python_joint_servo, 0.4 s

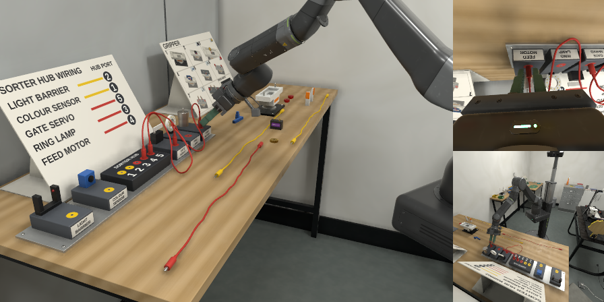R joints -19 59 59 46 26 -61, 766 273 64, 49 51 -71, -71 71 2, 18. Torso joints 460. Base. Camera -293 855 465, 78 -49 -39, -53 -85 0
arm.servo_j([-0.334, 1.038, 1.038, 0.802, 0.462, -1.062])
arm.gripper.move(0.018)
torso.move(0.460)
base.move(0.000, 0.000, 0.000)

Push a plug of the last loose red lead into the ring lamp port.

arm.servo_j([-0.335, 0.901, 1.115, 0.570, 0.567, -0.964])
arm.gripper.move(0.029)
